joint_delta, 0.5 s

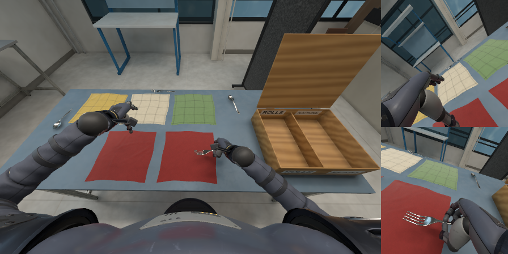R joints 0 35 -35 126 10 -69 65, 405 -118 66, 0 36 -93, 99 -15 -6, 0, tips 16 38 106, 19 54 108, 6 44 63, -10 43 56, -22 42 51. L joints 16 59 -26 131 24 -70 51, 500 270 213, 25 0 -97, -97 1 -25, 96, tips 15 12 123, 21 -106 124, 4 -106 125, -13 -107 122, -28 -104 102. Torso joints 795. Base. Head 0 54. Camera 123 0 676, 58 0 -81, 0 -100 0

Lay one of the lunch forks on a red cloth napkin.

R485384424473377482540500t502511494i503489493m500500500r500499500l500500500 B500500500 E500500
